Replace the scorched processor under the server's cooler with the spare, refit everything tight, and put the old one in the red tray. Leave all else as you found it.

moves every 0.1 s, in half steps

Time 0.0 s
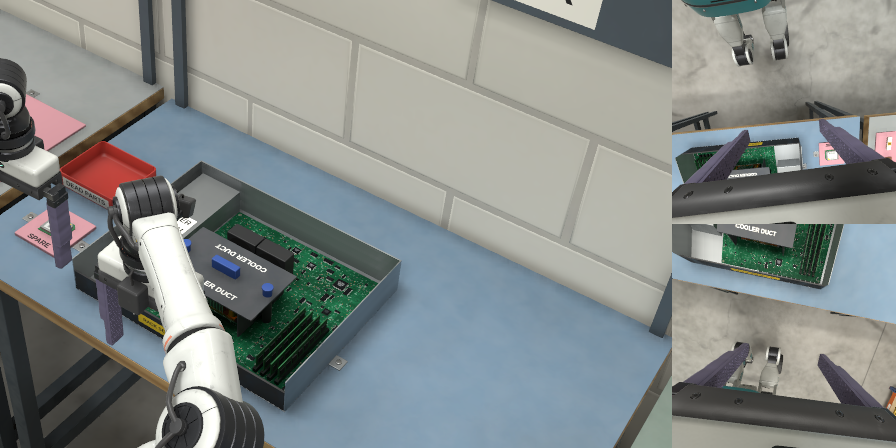C542 R457770477500600500586500448128e482716407 L404769529500600500414500552128e332715512

hold
B503500500
B512500498
B524500496
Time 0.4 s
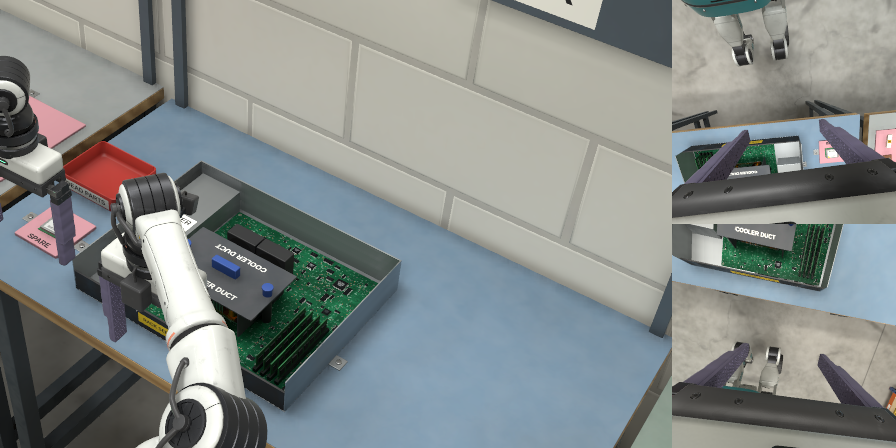C542 R459770479500600500585500448128e483716409 L406769531500600500415500552128e333715514

B536500495
B546500494
B553500493
B558499492
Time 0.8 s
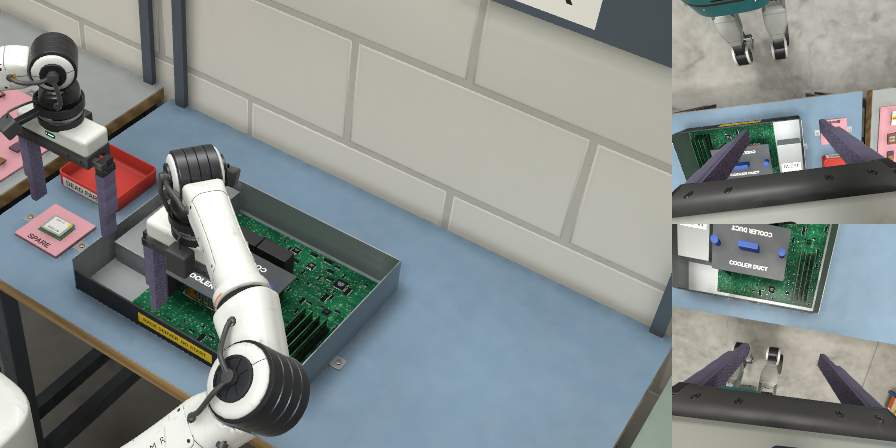C542 R472770496500600500584500446128e493716423 L420769549500600500416500554128e345715531

B562499491
B563499491
B562500491
B558500492
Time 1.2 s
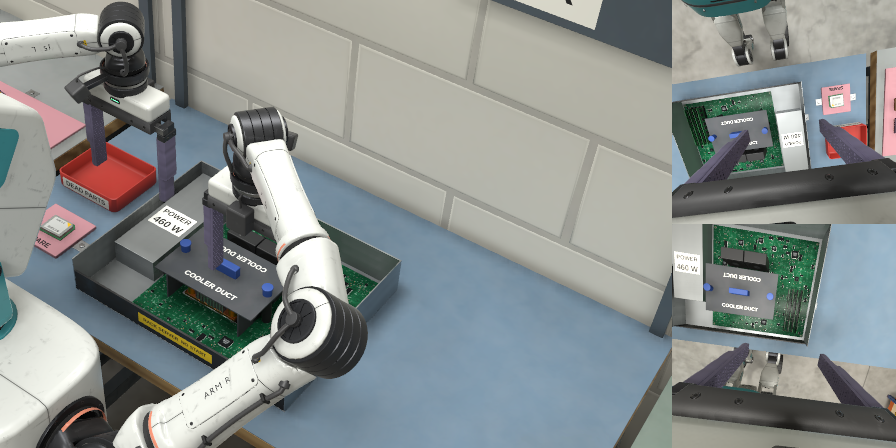C542 R489770517500600500583500444128e508716443 L439769571500600500417500556128e363715555

B552500493
B544499494
B535500495
B524500496
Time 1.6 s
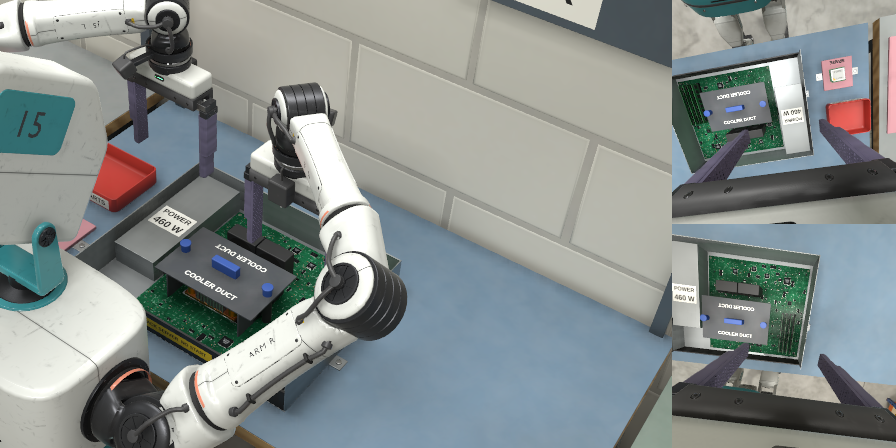C542 R501770531500600500582500442128e519716458 L451769585500600500418500558128e377715572

B513500498
hold
hold
hold
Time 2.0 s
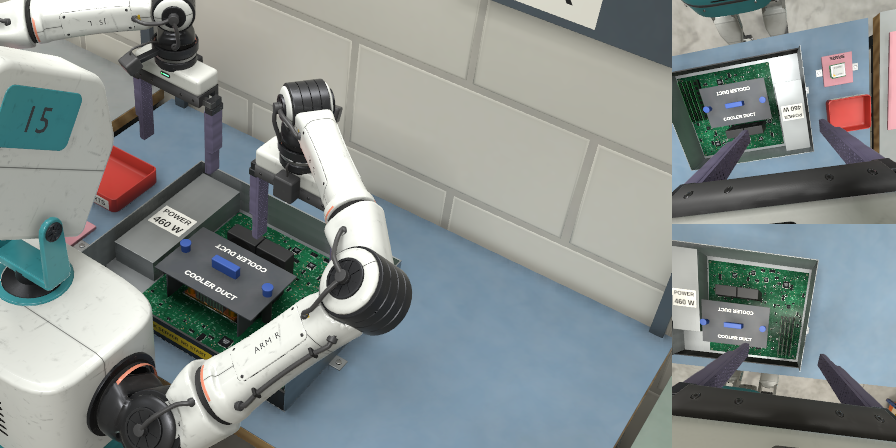C542 R501770531500600500582500442128e521716460 L452769587500600500418500558128e379715575

hold
hold
hold
R495508505506516510460 L502510492494484492460
R491518510510532519460 L503518486486468482460
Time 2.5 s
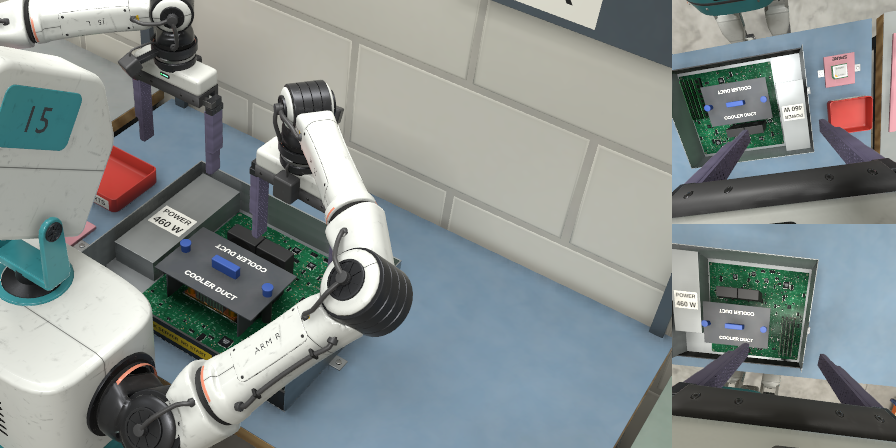C542 R501771532497600502579504438128e522717459 L453770586502600498416503553128e378715576

R491522512511536523460 L504522483482462481460
R488520514511534523500 L504520483482462481460
R489520512508534525460 L506520483480464482460
R489518512508536527460e517520473 L504520485477464484460e456514511
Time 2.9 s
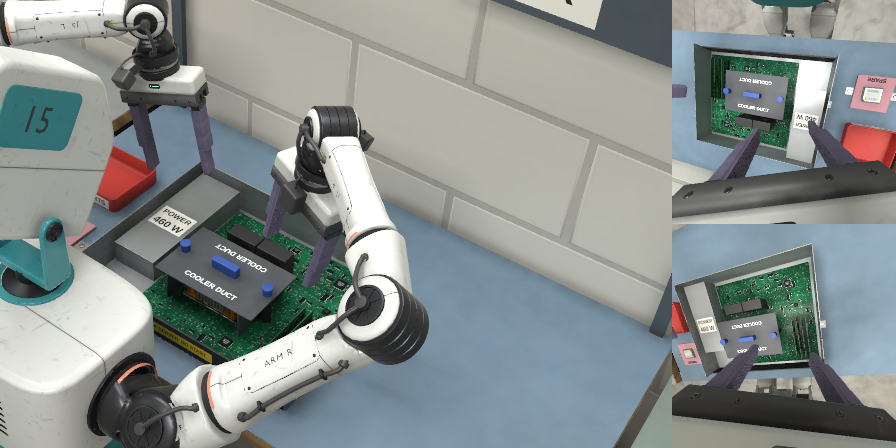C542 R499776535481597512557521420087e527722454 L454775582519597487406522525087e367719580

R491518512506536526460 L506520485477466486460
R489518510503534528467 L504518483477466486467
R491520512503532530500 L504520485474466487500
R491518512503532530500 L504518485472466487500
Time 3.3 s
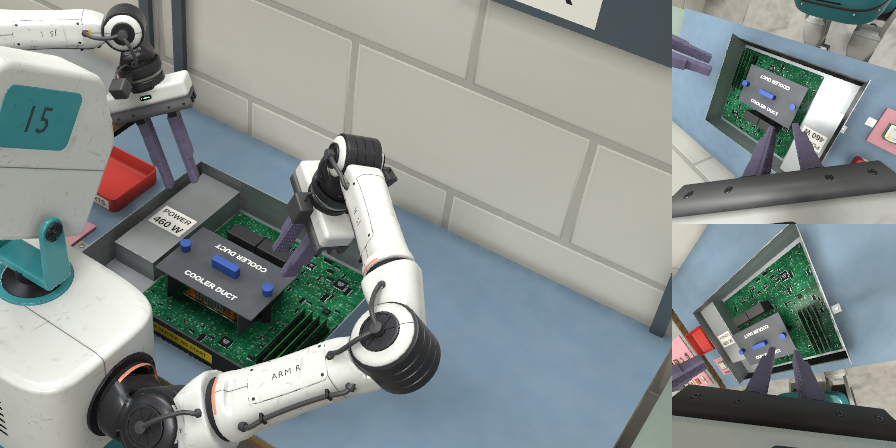C542 R497780537465591523528533410032e531728448 L455779579534591477406534494032e357723583

R491516512501532529500 L504518485472468489500
R489516510498530531500 L504518485470468488500
R491518510498530532500e511524480 L504518485468470490500e461524507
R491518512496528532500 L504516485467470492500e466524506
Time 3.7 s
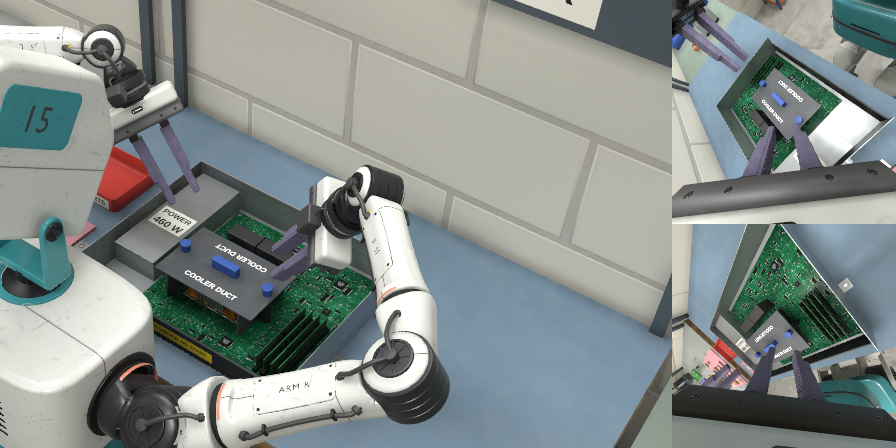C542 R495784540451581532497535406032e534734443 L456783575549581467415536463032e349729585

R491514512496528532500 L504516485467472492500e467530506
R491516510493528533500 L502518486467472493500
R491516510493526535500 L502516486465474493500
R491514510493524535500 L504516485463476492500
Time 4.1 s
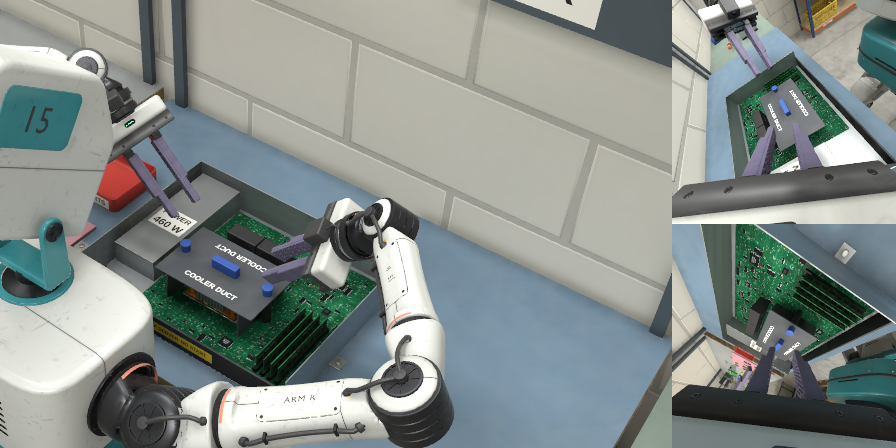C542 R492787542439568541469526409032e536741440 L456787572561568459427528437032e341736586

R493516511491522537500 L503516486462476494500
R493516511491520537500 L502516486462478496500
R493514511491520537500 L502516484460480496500
R494512509489518534500 L502514486464482497500
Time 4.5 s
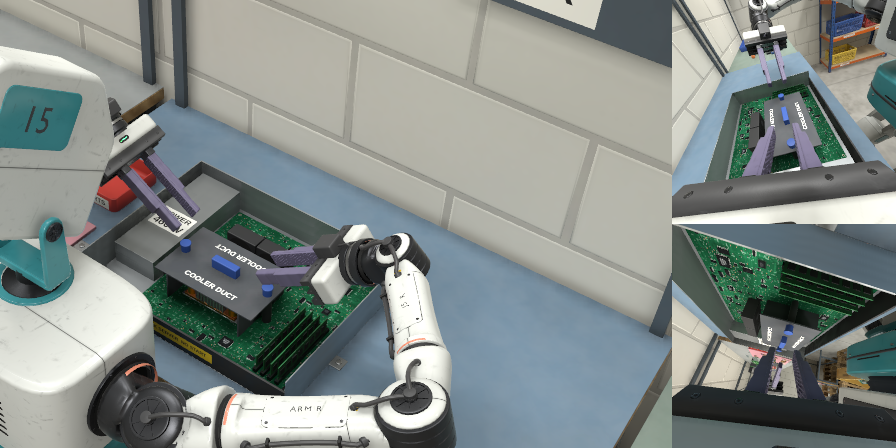C542 R491791545429553547449508414032e538748438 L457791569571552453441508420032e336745588

R497508505493510521500 L502508492478490498500
L500502498
hold
hold
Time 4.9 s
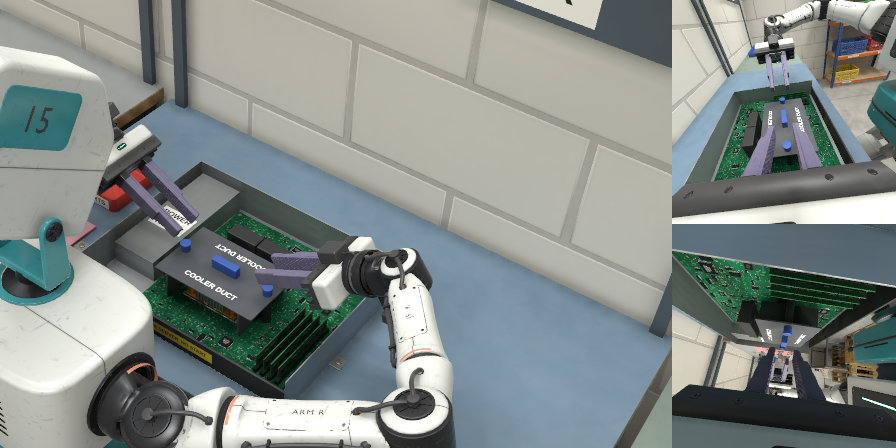C542 R490792546427547549445500417032e539750438 L457792568573547451444500417032e334748588

R498500500500500500500 L500500500500500500500
hold
R500506500 L500506500
R498516500 L500518498
R498524500502502500500 L500526498
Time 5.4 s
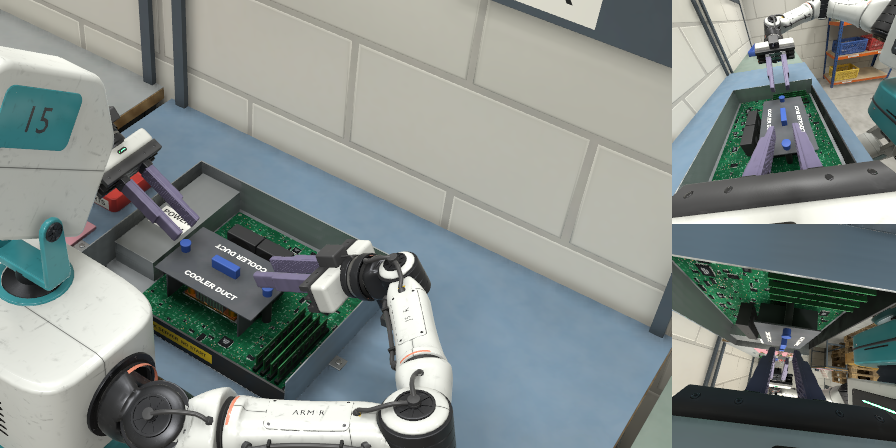C542 R490794546427547549445500417032e539751438 L457794567573547451444500417032e335749588

R498528500 L500526500
R500526500500500500500 L500526500
R500526500 L500526500e505504503
R500522500 L500524500e503504503
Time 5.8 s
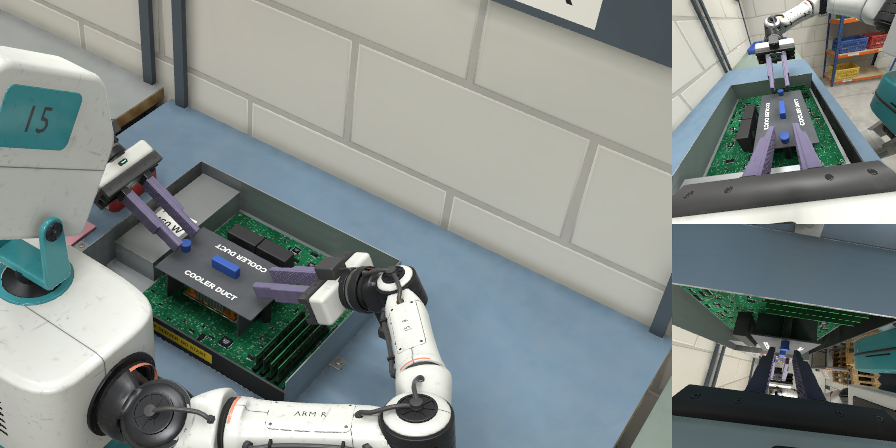C542 R490800545427547549444500417032e539753438 L457800567573547451444500417032e335751589

R500518500 L500518500e501506502
R500512500 L500512502e504500501
Le502500500
hold
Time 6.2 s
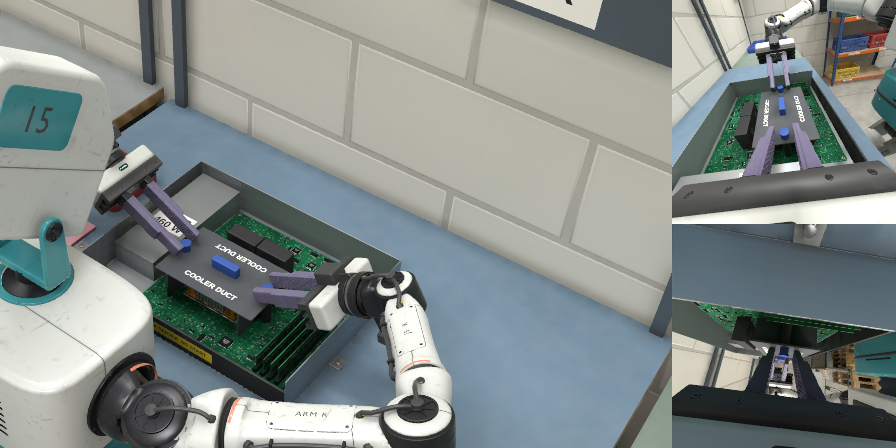C542 R490802545427547549444500417032e540754439 L457802568573547451444500417032e336751590

hold
hold
R500500500500500500468 L500500500500500500468
hold
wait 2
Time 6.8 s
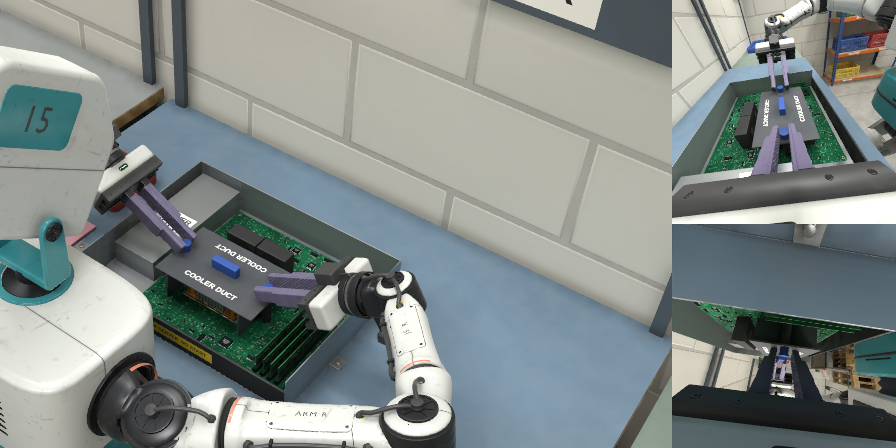C542 R490802546427547549444500417018e540754439 L457802568573547451444500417017e336752590

hold
hold
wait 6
R498494500 L500494500
R498488500 L500488500
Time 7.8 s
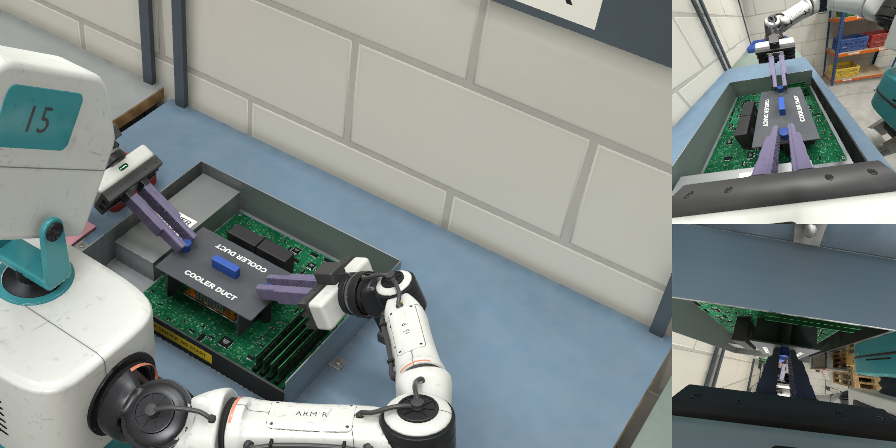C542 R490802546427547549444500417016e540754439 L457802568573547451444500417016e336751589

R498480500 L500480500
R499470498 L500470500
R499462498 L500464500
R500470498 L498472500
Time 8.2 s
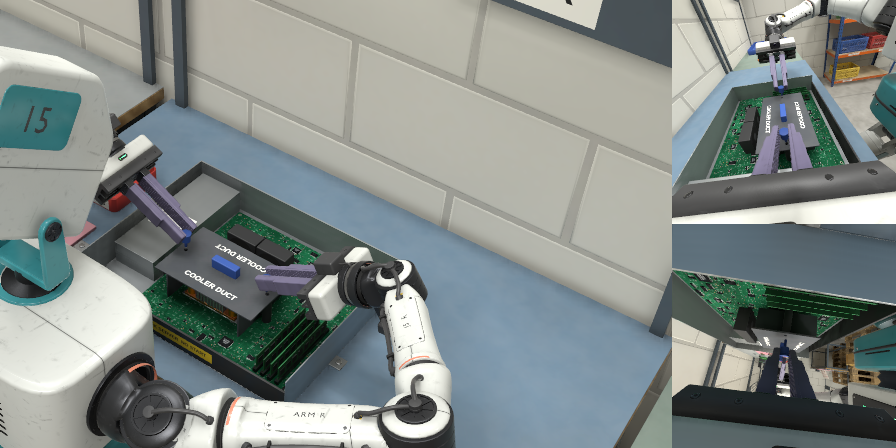C542 R490796545427547550444501417016e539752438 L457796568574547451445500417016e335749589

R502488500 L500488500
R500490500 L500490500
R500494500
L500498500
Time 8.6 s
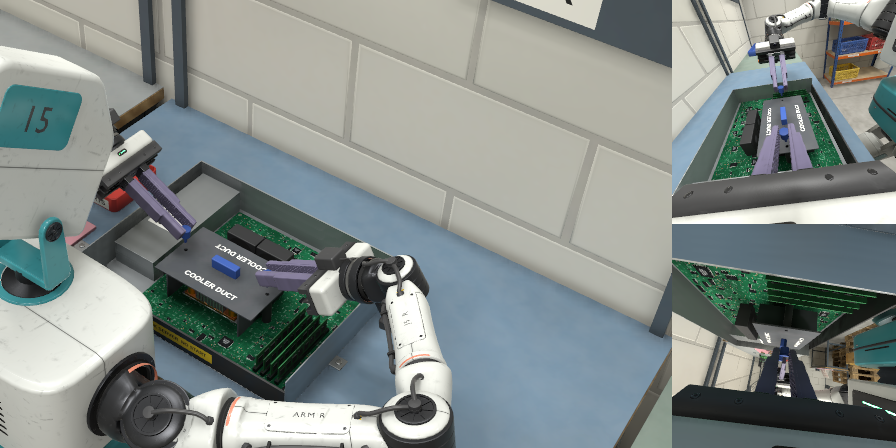C542 R490794545427547549444500417018e539752438 L457794568573547451444500417016e335749588

hold
hold
R500500500
hold
hold
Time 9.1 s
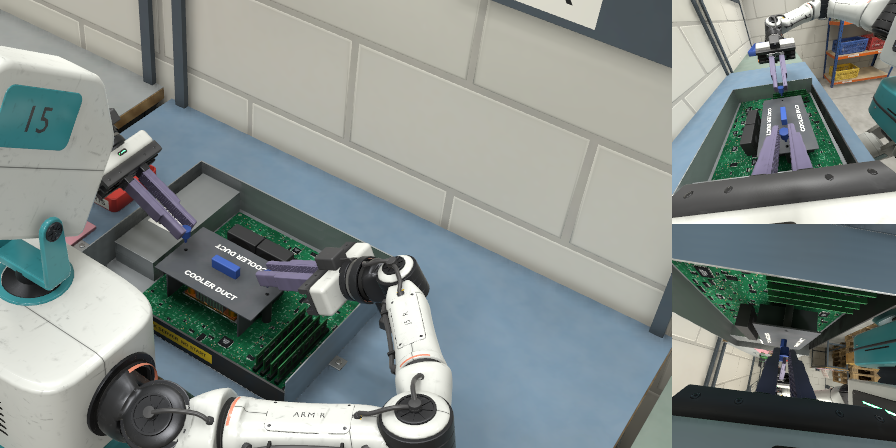C542 R490794545427547549444500417016e539752438 L457794568573547451444500417016e335749588

R522500502493500488500 L501500511507500512500
R548500504483500477500 L505500522516500525500
R565502504480500472500 L507502529519500530500
R569506505481500470500 L506506533519500530500
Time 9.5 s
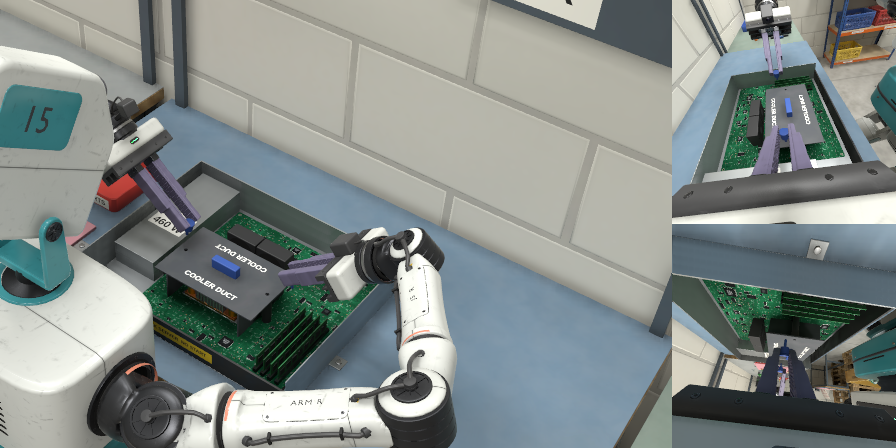C542 R501795546436564543444500417016e538746442 L458795572563564457444499417016e341740588

R569506505481500470500 L506506533520500528500e549456496
R571506506481500470500e494476540 L506506533520500528500
R571508506481500470500 L506506533520500528500
R571508504480500472500 L506506533520500528500e555470494
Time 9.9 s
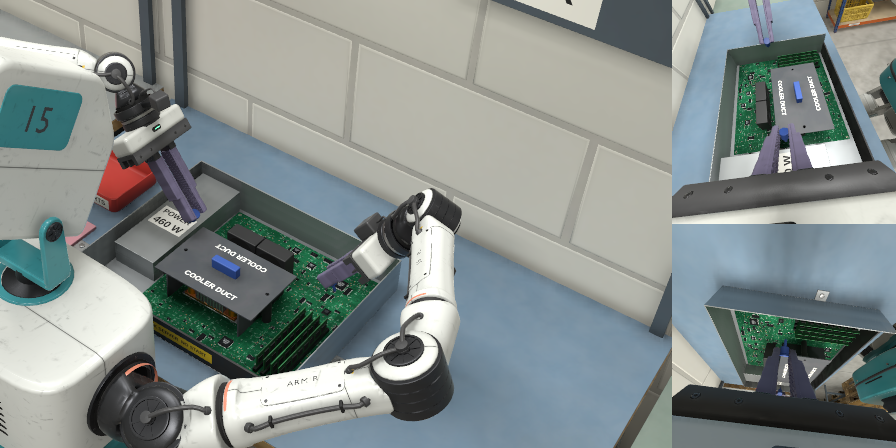C542 R517796547452582532445499417016e537740451 L460796580547582468444500417016e353730587

R571504504483500471500 L504506534520500528500
R571504506483500471500 L504506534518498527500
R571506504481500470500e488486548 L504502532520500528500
R573506504481500470500e487492550 L504504534520500528500e568480484
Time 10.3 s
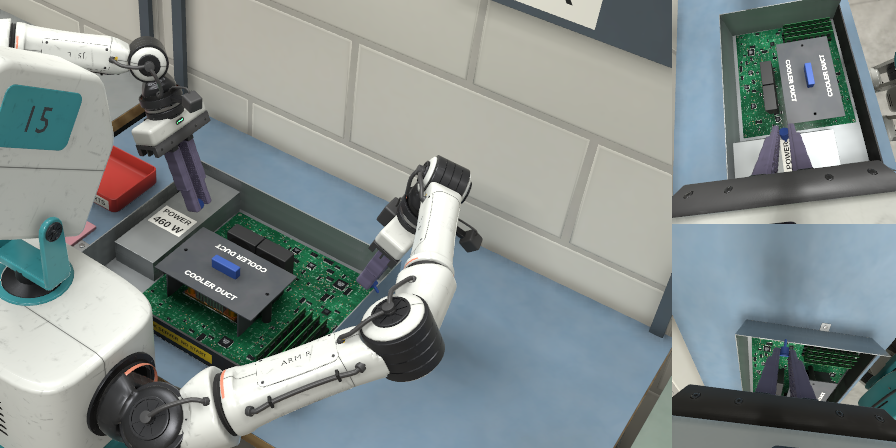C542 R533797548471594519445500417016e534735461 L460797587528594481444500417016e367724584

R573504504481502470500 L506504534520500528500e567492488
R571502504481500470500 L504504534519500530500e569494487
R571504504483500471500e485500552 L504504532520500528500
R569512503483500471500e487510550 L504508532520500528500
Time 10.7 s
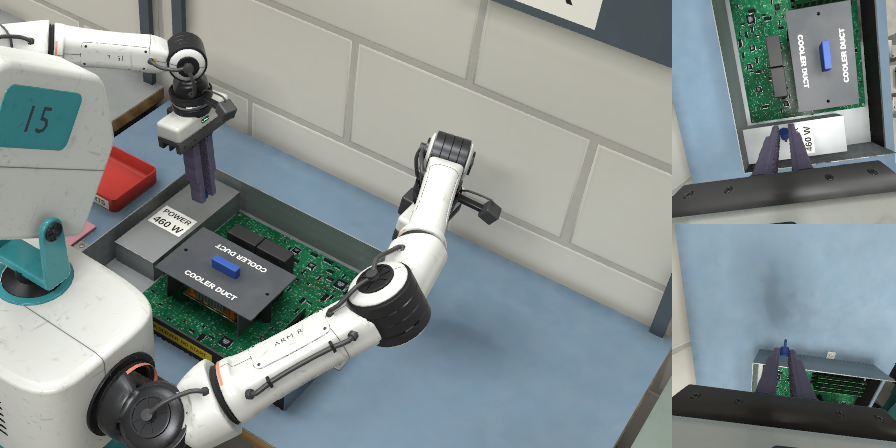C542 R549798549493600505444500417016e530734473 L461798595507600495444500417016e382722580

R560528501481500470500 L501514529520500528500e568512486
R546544499481500470500e490514539 L500518525518500527500e563520487
R528556497483500471500e496522530 L497524520518500527500e563520487
R514562495482500473500e500524525 L496526515520500528500e559524486
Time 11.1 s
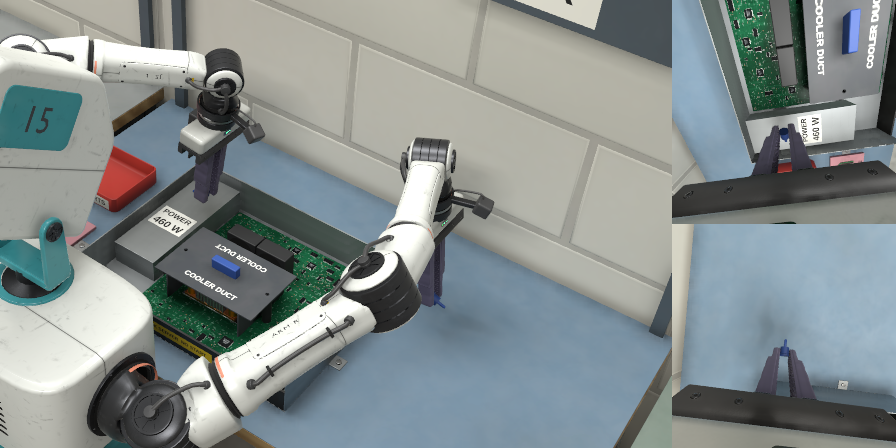C542 R557808548515598490444500417016e528737482 L461802600485598509444499417016e397726577

R507562496483500471500e496524530 L493528511520500528500
R505560497482500473500e492524533 L494528507518500525500
R505544497489500485500 L495524503513500516500
R502526499497500495500 L498520500505500505500
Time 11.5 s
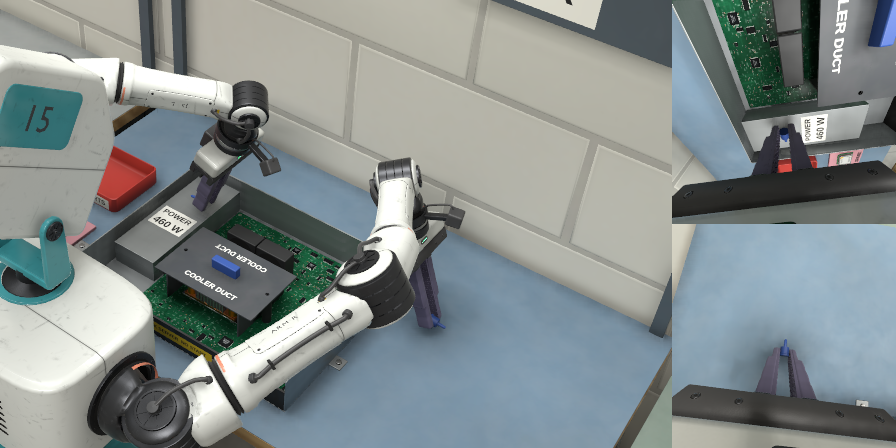C542 R559820547529593480444500417016e527742488 L460808601470593520445500417016e408730573

R498514500 L500516498
R498512500 L500512500
L500506500
L500504500
hold
hold
L500500500
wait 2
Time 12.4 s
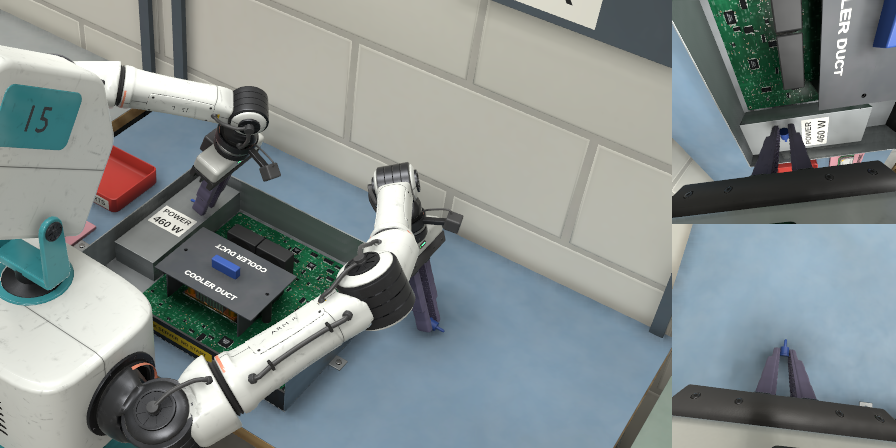C542 R558821547530593480444500417016e527743488 L460810601470593520445500417016e408731573

hold
R500504500500500500516 L500500500500500500516
hold
hold
hold
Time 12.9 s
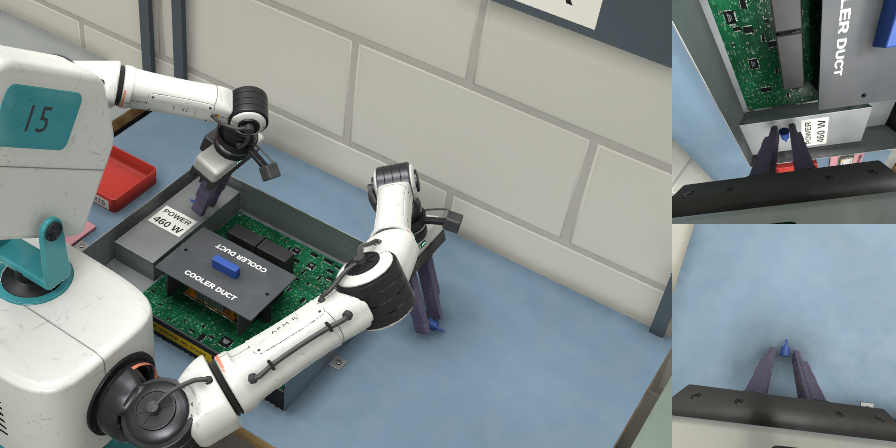C542 R559821548530593480444501417032e527743488 L460810601470593520445500417031e408731573

hold
hold
hold
hold
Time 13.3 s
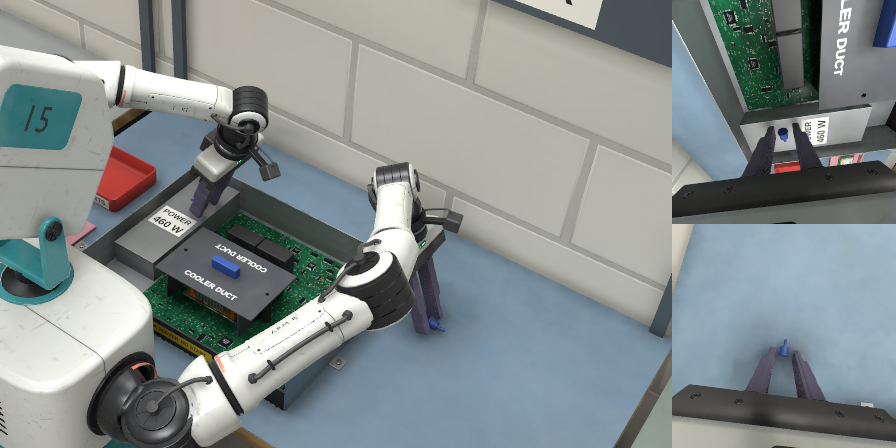C542 R559821548530593480444501417032e527743488 L460810601470593520445500417032e408731573

R499484498500500502503 L500482500
R499462498 L498464500498500500500
R498438500501500502500 L492446500494500492500
R496424501505500505500 L482440506490500483500
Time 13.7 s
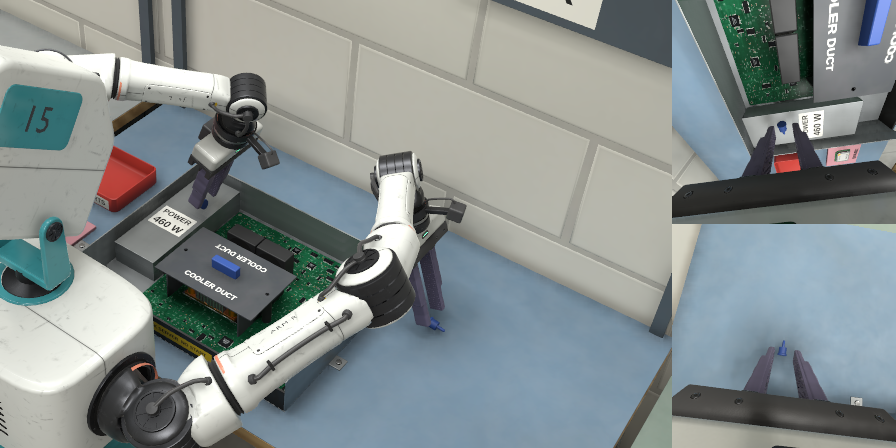C542 R558814547529594481444500417035e526740487 L459803601473594518444500417032e405728573

R479416503506500508500 L457454514487500480500
R457418506504500509500 L434476522487500480500
R428446508504500509500 L437492521487500480500
R405478509504500507500 L452500517486500482500
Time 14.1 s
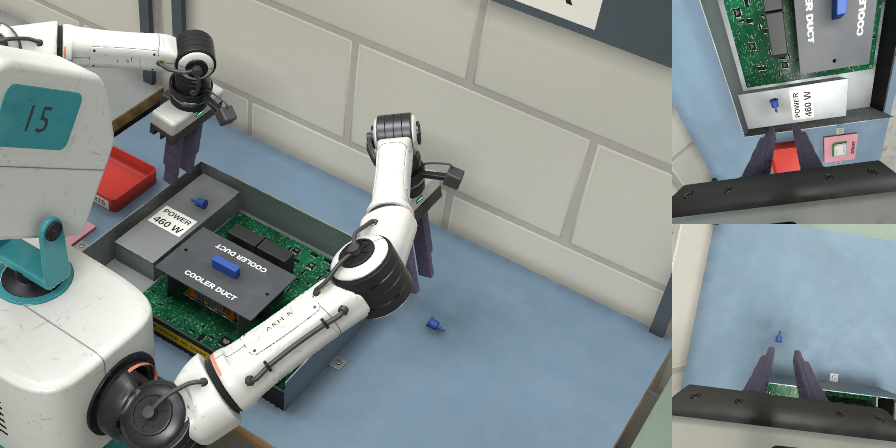C542 R549798549522596485444500417035e525733484 L448796605488599509444501417032e383723581

R397496509504500507500e489478495 L468502510486500482500e431506517
R394502510504500509500e487480501 L478502505488500482500
R392500511506500510500 L487500503492500490500
R392502511506500510500
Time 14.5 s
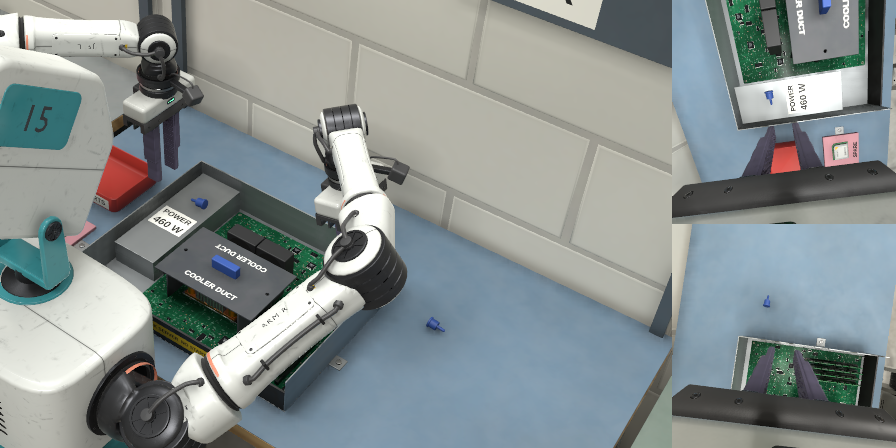C542 R525797551517598489444500417035e522729484 L442796607500600500444500417032e371724584

R394502510504500509500
R394500510504500509500
R392500509506500508500e477486517
R392502509506500508500e475484518
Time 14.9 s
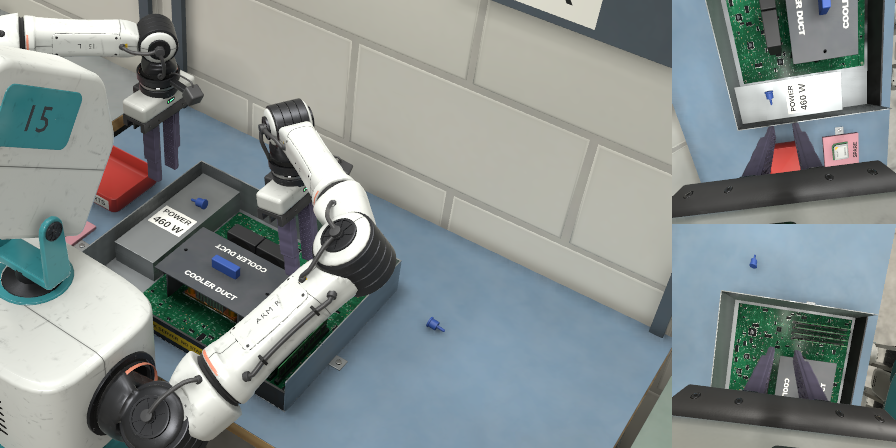C542 R501797553512599493444500417035e518726488 L443796607500600500444500417032e371724584

R396500510506500510500e476488523
R404500511506500510500e476492523
R422502507504500509500e481496516
R441502505504500509500
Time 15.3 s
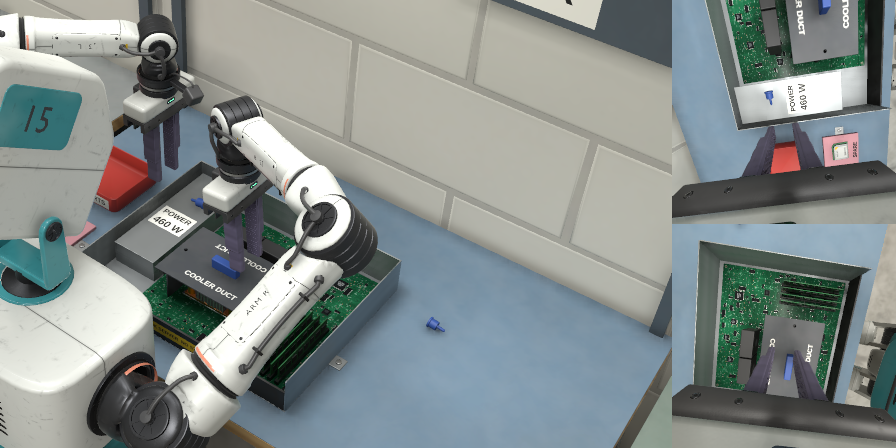C542 R480797555506600496444500417035e513724492 L442796607500600500444500417032e371724584

R459504506506500510500
R472506503506500510500
R485504502
hold
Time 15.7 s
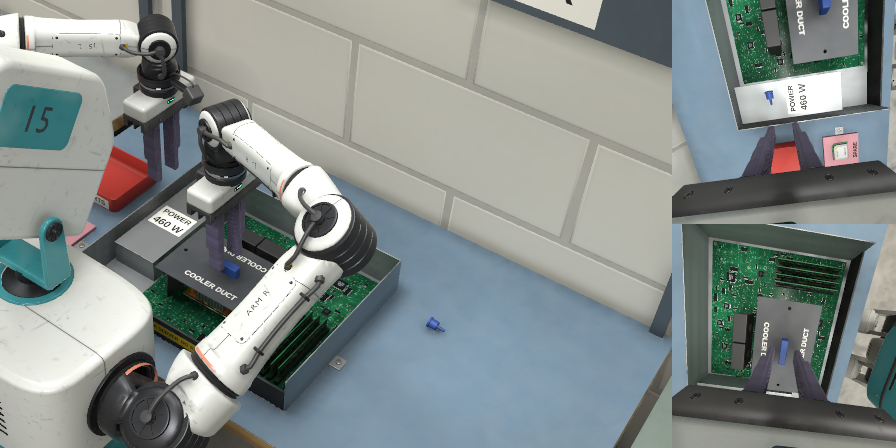C542 R473798556500600500444500417035e513725493 L443796607500600500444500417032e371724584

hold
hold
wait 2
R502500500
R503500503
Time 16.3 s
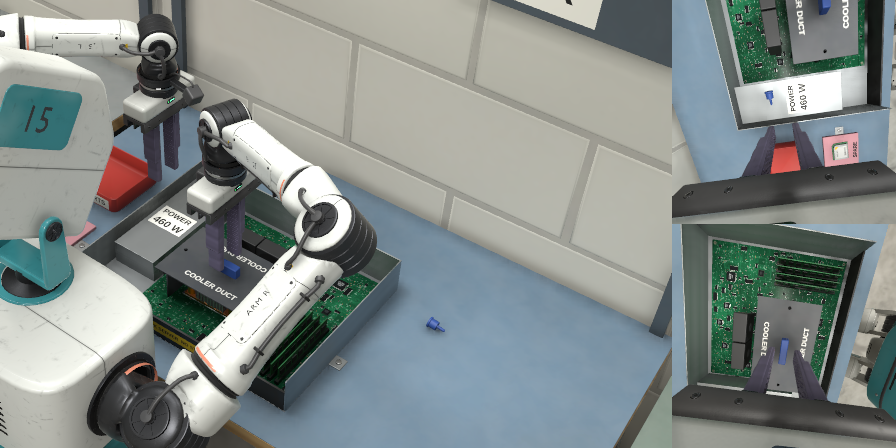C542 R474798556500600500444500417035e513725493 L443796607500600500444500417032e371724584

hold
hold
hold
R499508498
R499516498
